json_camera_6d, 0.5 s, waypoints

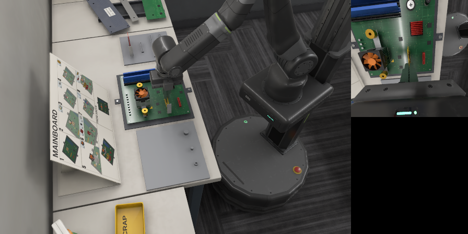R -33 -83 1240, -1 58 82, 98 -16 13, 0. Base. Camera 1882, 1 -58 -82
{"arm": {"position": [-0.033, -0.083, 1.240], "rotation": [-0.207, -0.800, 0.564, 0.978, -0.163, 0.128], "gripper": 0.000}, "base": [0.000, 0.000, 0.000]}

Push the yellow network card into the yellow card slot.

{"arm": {"position": [-0.033, -0.080, 1.244], "rotation": [-0.207, -0.800, 0.563, 0.978, -0.162, 0.129], "gripper": 0.000}, "base": [0.000, 0.000, 0.000]}
